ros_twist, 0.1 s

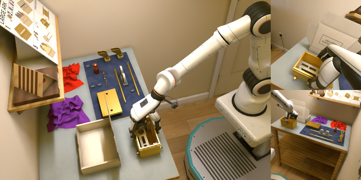R 620 -78 78, 6 25 -97, 98 -21 1, 60, tips 21 11 177, 22 123 178, 9 62 90, -14 59 81, -31 59 73. Camera 885 507 1136, -25 -61 -76, -89 44 -6

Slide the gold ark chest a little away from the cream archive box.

twist: {linear: {x: -0.039, y: 0.023, z: 0.001}, angular: {x: 0.02, y: -0.02, z: -0.12}}
gripper: {position: 0.045}
thumb: {thumb_x: 0.000, thumb_y: 0.000, thumb_z: 0.000}
index: {index_x: 0.000, index_y: 0.000, index_z: 0.000}
middle: {middle_x: 0.000, middle_y: 0.000, middle_z: 0.000}
ring: {ring_x: 0.000, ring_y: 0.000, ring_z: 0.000}
little: {little_x: 0.000, little_y: 0.000, little_z: 0.000}
